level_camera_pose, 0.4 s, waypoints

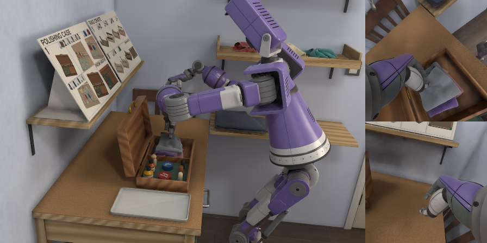R -34 650 1886, -24 89 -38, -96 -17 21, 15, tips 15 26 124, 15 68 125, 6 44 75, -10 40 66. L -18 738 1534, -4 91 -40, -9 -41 -91, 0, tips 15 -40 123, 18 -53 124, 7 -45 63, -10 -43 56. Base. Camera 826, 2 39 92, 100 -5 0
R491662722476589462404483521015t500500500i500500500m500500500r500500500 L496685634496591460491459409000t500500500i500500500m500500500r500500500 B500500500

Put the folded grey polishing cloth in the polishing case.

R491662721476589462404483521015m499500500 L496685634496592460491460409000t502485494i502515493m500500501r500501501
